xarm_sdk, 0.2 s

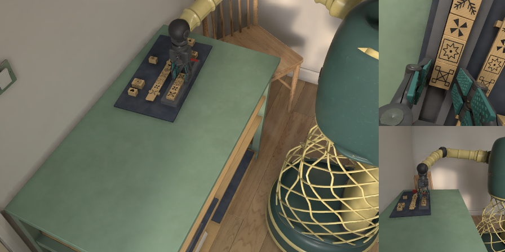R 755 -16 51, 0 1 -100, 100 0 0, 47. Camera 231 1181 1272, 25 -59 -77, -94 -35 -3
arm.set_servo_cartesian([754.6, -16.1, 50.7, -180.0, -0.4, 90.1])
arm.set_gripper_position(360)

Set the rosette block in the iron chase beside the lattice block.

arm.set_servo_cartesian([755.2, -27.2, 69.5, -180.0, -0.4, 90.1])
